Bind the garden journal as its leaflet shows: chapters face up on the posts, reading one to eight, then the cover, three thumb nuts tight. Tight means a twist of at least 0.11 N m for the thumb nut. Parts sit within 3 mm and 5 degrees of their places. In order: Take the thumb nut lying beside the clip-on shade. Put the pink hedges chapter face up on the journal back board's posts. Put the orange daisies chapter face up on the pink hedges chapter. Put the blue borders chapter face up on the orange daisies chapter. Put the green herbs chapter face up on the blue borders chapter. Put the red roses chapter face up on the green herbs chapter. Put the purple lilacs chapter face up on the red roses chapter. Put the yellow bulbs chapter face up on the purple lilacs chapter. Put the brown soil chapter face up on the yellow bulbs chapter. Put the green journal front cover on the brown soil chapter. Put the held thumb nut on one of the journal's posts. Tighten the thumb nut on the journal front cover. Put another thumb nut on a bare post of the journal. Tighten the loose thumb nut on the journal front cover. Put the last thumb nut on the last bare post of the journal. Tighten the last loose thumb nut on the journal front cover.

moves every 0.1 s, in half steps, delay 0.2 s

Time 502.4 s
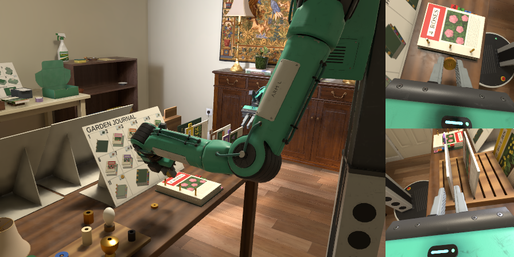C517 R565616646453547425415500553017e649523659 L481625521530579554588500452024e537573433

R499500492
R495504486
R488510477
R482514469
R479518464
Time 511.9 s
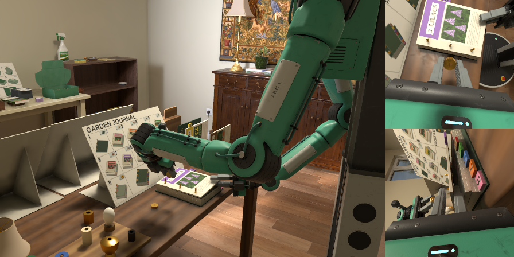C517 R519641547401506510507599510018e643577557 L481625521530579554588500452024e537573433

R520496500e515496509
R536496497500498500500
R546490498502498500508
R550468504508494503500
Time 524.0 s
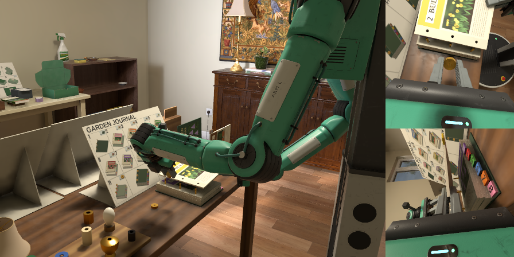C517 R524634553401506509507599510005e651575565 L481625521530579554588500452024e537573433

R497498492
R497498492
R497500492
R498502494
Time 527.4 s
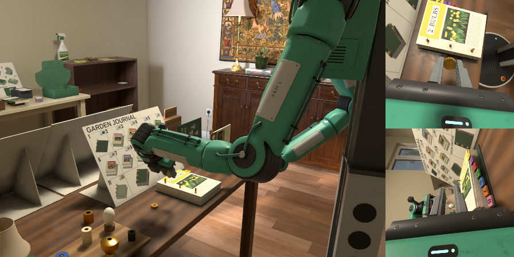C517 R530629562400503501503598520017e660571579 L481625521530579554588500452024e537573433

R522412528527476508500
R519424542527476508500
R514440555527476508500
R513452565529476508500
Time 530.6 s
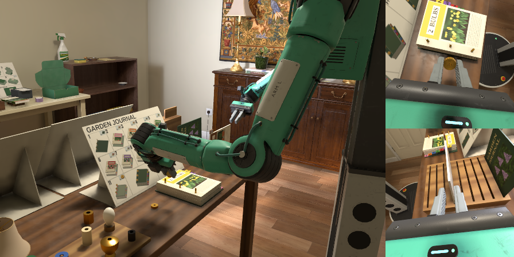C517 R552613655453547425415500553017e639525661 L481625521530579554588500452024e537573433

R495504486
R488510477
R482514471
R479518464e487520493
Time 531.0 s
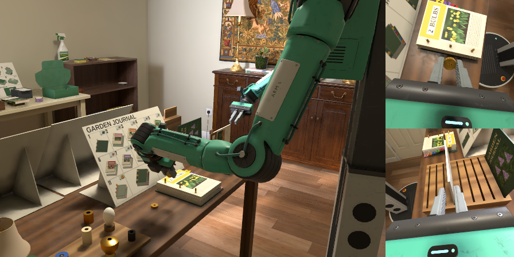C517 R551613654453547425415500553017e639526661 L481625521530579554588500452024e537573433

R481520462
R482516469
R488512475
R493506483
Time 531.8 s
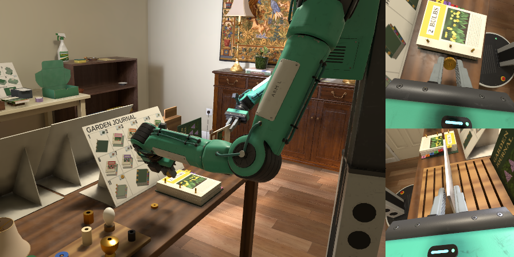C517 R544620643453547425415500553017e636533658 L481625521530579554588500452024e537573433

hold
hold
hold
R500496498
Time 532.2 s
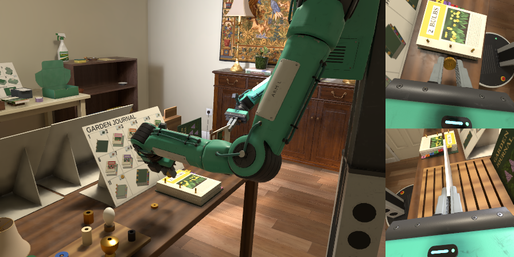C517 R544620643453547425415500553005e636533658 L481625521530579554588500452024e537573433

R500486498
R500472498
R502454498
R502436496498500504500
R502418496494500506500
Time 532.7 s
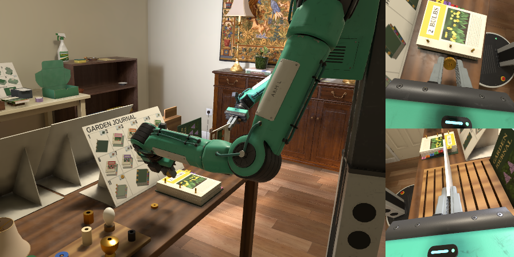C517 R544617643453547426416500554005e637531659 L481625521530579554588500452024e537573433

R500404496487498507500
R500394496483498511500
R500390496479500512500
R501392492479502512500e507436519
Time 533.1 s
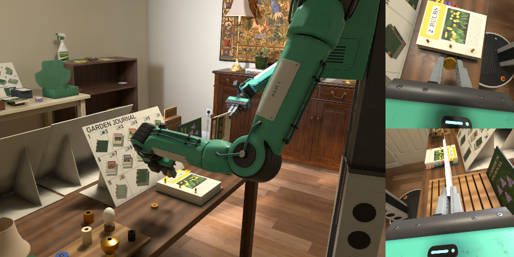C517 R544604643452544424416499554005e640519664 L481625521530579554588500452024e537573433

R501402486479504510500
R500428470476506504500
R500458454474512500500
R501482440472518494500
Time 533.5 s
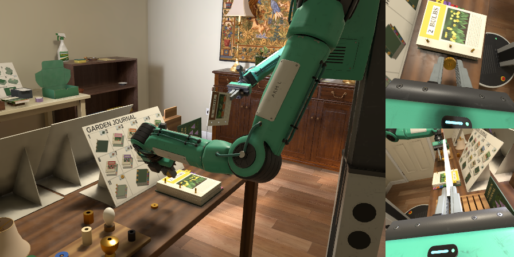C517 R544578642447527419416500555005e642504668 L481625521530579554588500452024e537573433

R501496432473520490500
R499502430471520490500
R499502430471520492500
R500504428473522492500e530544474
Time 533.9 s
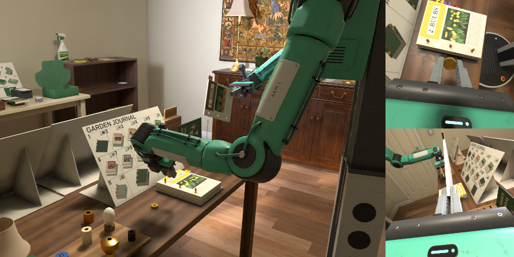C517 R543573632440514421422513562005e645503667 L481625521530579554588500452024e537573433

R500504428473522490500
R499504430473520490500
R499504432471520490500
R499506430471520490500
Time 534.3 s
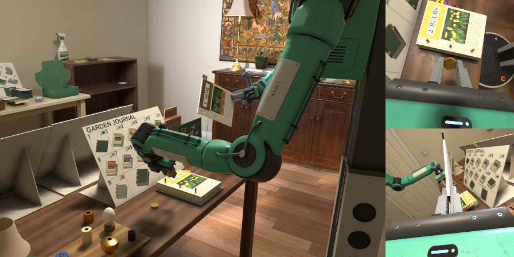C517 R542575615427502432437535569005e652513661 L481624521530579554588500452024e537573433

R497510432473520490500
R495518431473520490500
R491526435471522490500
R489536437471522490500e520580421
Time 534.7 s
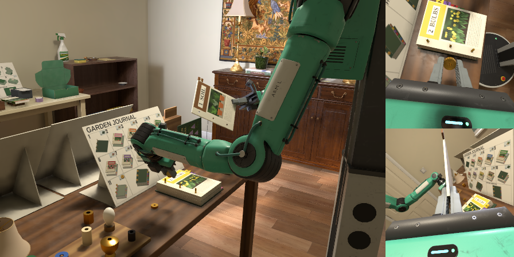C517 R541577600417495444451555568005e660526651 L481625521530579554588500452024e537573433

R487542439473520490500e514578417
R487546439473520490500e513576407
R487546439473520490500
R487546439473520490500
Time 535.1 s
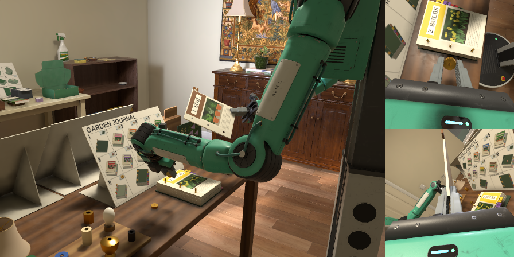C517 R538585587409492460467572561005e666544633 L481625521530579554588500452024e537573433

R487548441471522490500
R487546441471522490500
R487548441473520490500
R486556447473520490500
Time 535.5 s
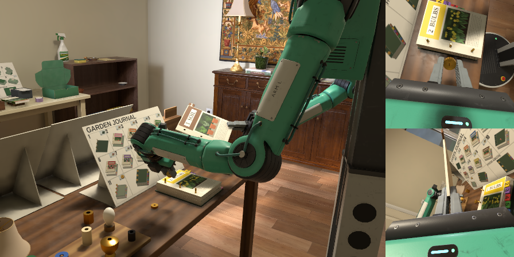C517 R535596574403492477482586548005e668558609 L481625521530579554588500452024e537573433

R485566455473520490500e479534406
R483582465475520490500e466532419
R480592472477518490500
R478590474477516492500
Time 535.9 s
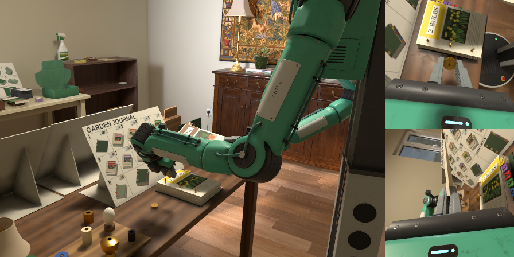C517 R532607564400497492494594532005e666566586 L481625521530579554588500452024e537573433

R478584474481514492500
R482562477486510495500
R489536483492506497500
R497516490
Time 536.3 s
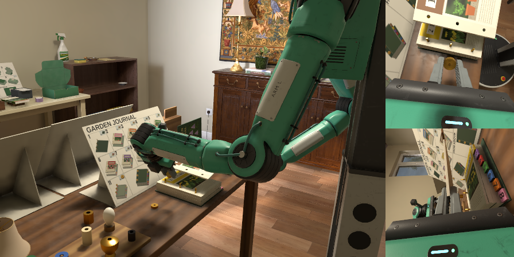C517 R527626557400503506504599515005e655573571 L481625521530579554588500452024e537573433

R500504498
hold
hold
hold
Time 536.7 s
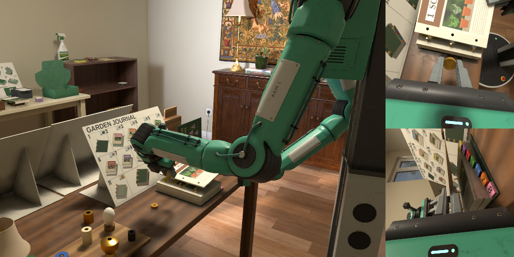C517 R524634554401506510507599510005e651575568 L481625521530579554588500452024e537573433

R500498496
R499498492
R497498492
R497500492
R497500492
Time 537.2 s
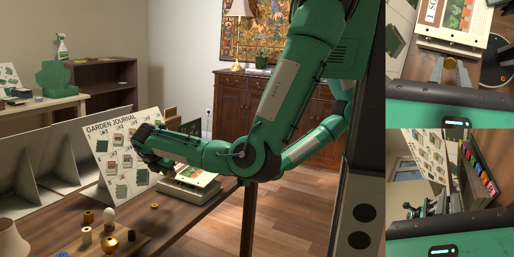C517 R524634553401506509507599510005e650575567 L481625521530579554588500452024e537573433

R497498492
R497498492
R497500492
R497500492
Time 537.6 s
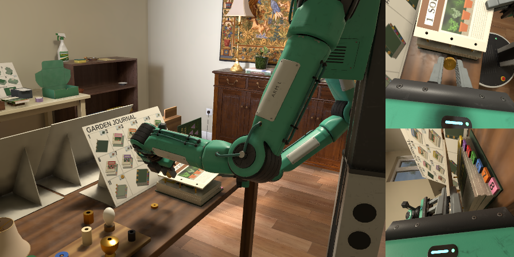C517 R523634551401506510507599510005e649575566 L481625521530579554588500452024e537573433

R496502494
R500504496
R502506500
R502510500e491504509
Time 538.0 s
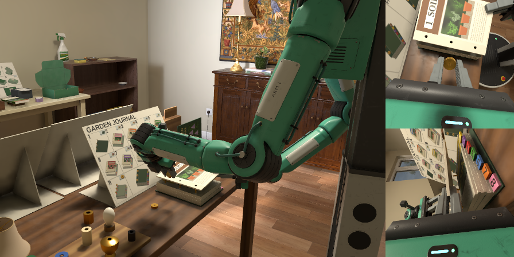C517 R522635550401506510507599510005e648576564 L481625521530579554588500452024e537573433

R502510500
hold
hold
hold
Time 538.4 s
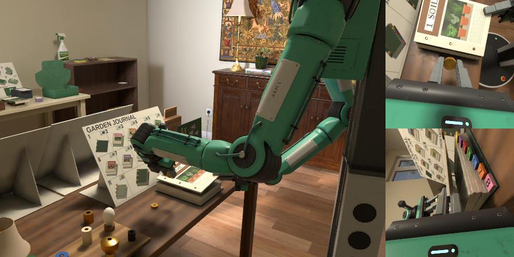C517 R522637549401506510507599510005e646576565 L481625521530579554588500452024e537573433

R502500500
R502502500
R502504500
R502506500
R500504500
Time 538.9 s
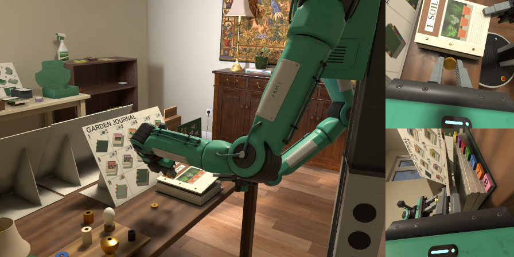C517 R522638549401506510507599510005e646576565 L481625521530579554588500452024e537573433

R500502500500500500514
R502502500500500500505
hold
hold
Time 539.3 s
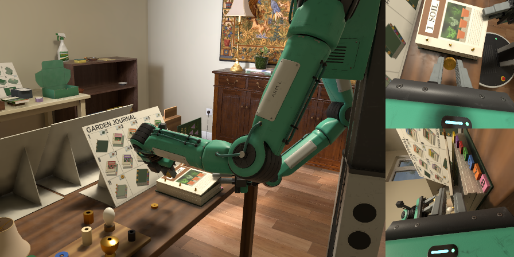C517 R522639549401506510507599510018e645577565 L481625521530579554588500452024e537573433

R502498502
R507498509
R513496515
R522496528
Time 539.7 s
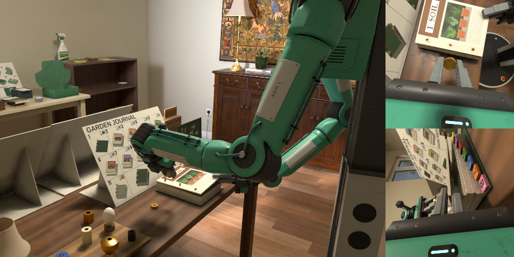C517 R522639550401506510507599510009e645577566 L481625521530579554588500452024e537573433

R527494540502500500508
R529480542506496502500
R529462538510490503500
R528438530518486503500
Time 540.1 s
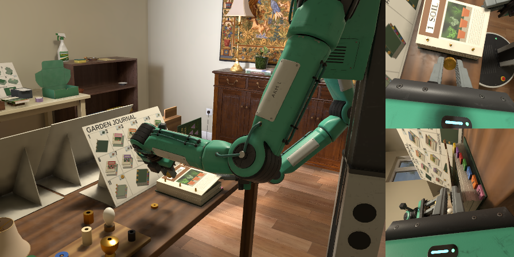C517 R526638556401506509507599511017e649576569 L481625521530579554588500452024e537573433

R526418524524480506500e553470570
R525408520525478508500e548466582
R522404522527476508500
R522406524529476508500
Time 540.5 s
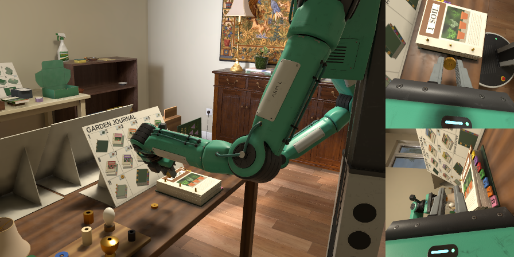C517 R532623563400502497502597525017e659570581 L481625521530579554588500452024e537573433

R518414529529476508500
R506426547527476508500
R497440564527476508500
R488452579527476508500
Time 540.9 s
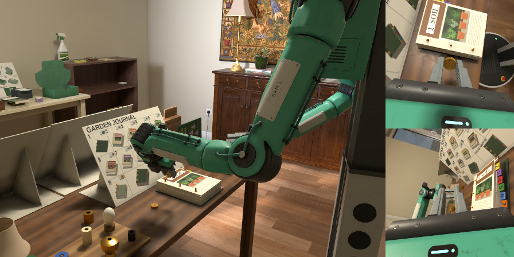C517 R535604569402500480491589545017e668562600 L481625521530579554588500452024e537573433

R483458589530476506500e457442637
R481460591529478508500e450432633
R483460589527478508500e447424620
R483460589528476506500
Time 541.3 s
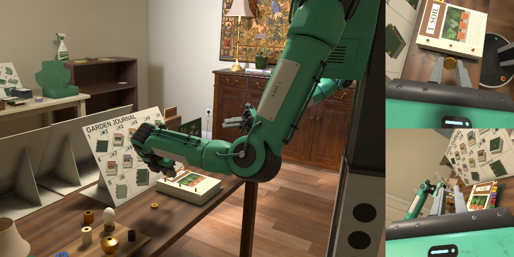C517 R532594587407502462477576560017e663550628 L481625521530579554588500452024e537573433

R483462589530476506500
R483470591530478506500
R481480591528478506500
R481492595527476508500
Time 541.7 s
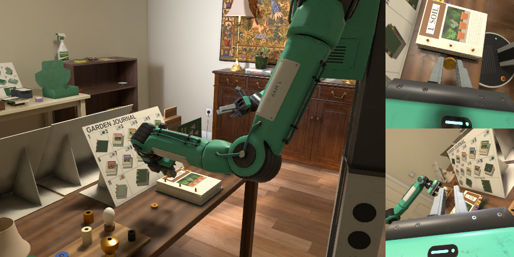C517 R528586606415507447462561570017e651532653 L481625521530579554588500452024e537573433

R480504597527476508500
R480510599528478506500
R478512599528478506500
R478514599530478506500
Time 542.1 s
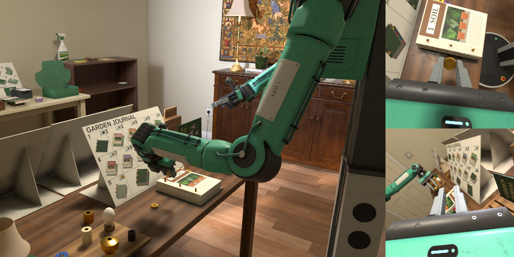C517 R524586628425515435446543572017e640520663 L481625521530579554588500452024e537573433

R478514599530478506500
R480512599528478506500
R480514599528478506500
R483528591530478506500
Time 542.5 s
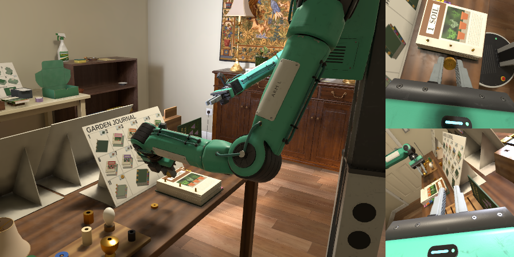C517 R520589647434525429434527570017e630522665 L481625521529579554588500452024e537573433

R488542581528478506500
R495562570526480506500
R500572556526482506500
R501562536520486504500
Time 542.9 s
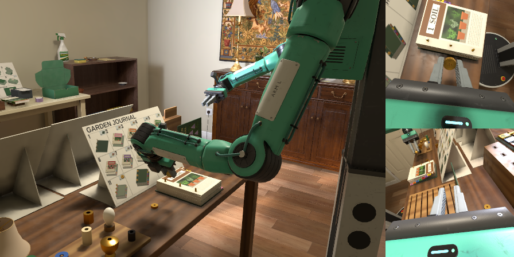C517 R516595668446537425422511562017e614529664 L481625521529579554588500452024e537573433

R500542520514490501500
R502520506
hold
hold
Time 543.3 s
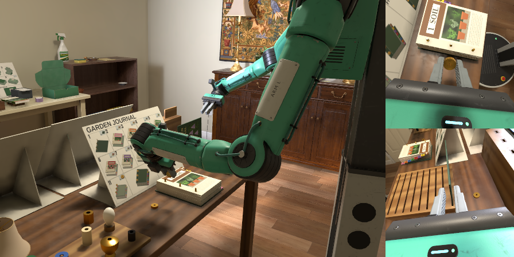C517 R516608678453546425416501554017e597536659 L481625521530579554588500452024e537573433

hold
hold
hold
R502498494
R503496492
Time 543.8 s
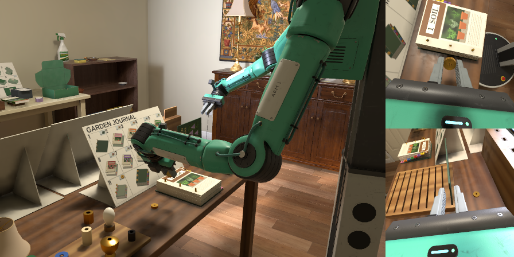C517 R516609678453547425415500553017e596536659 L481625521530579554588500452024e537573432

hold
hold
hold
R495500490498500498500
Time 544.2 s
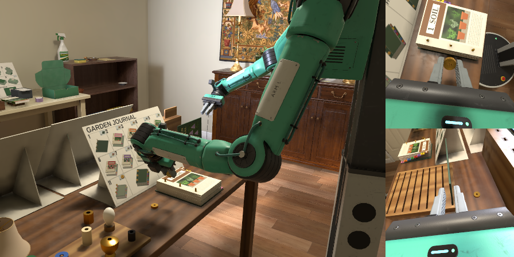C517 R516609678453547425415500553017e597536659 L481625521530579554588500452024e537573433

R491506481496500496500
R484514471496500494500
R481520462497500492500
R477524456
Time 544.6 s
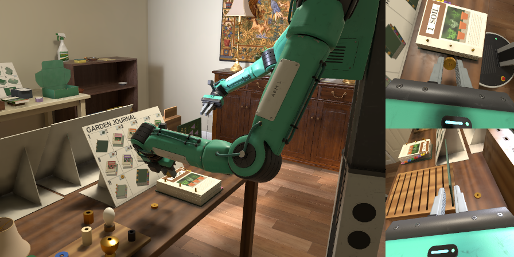C517 R515610676454547425415502553017e596537658 L481625521530579554588500452024e537573433

R475524454
R481520458500500500500
R485516465
R492508477
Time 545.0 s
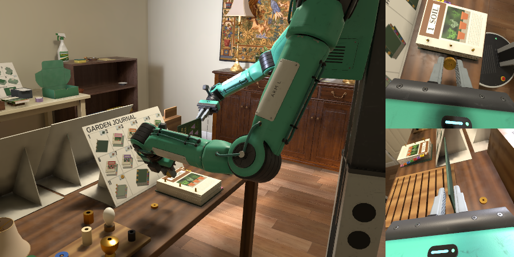C517 R510615668456547424415506553017e593540656 L481625521530579554588500452024e537573433

R495502488
hold
hold
R502496496500500500483
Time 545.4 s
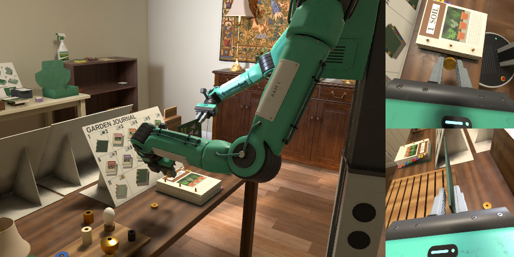C517 R507618663456547424415507553017e592542654 L481625521530579554588500452024e537573433

hold
hold
hold
hold
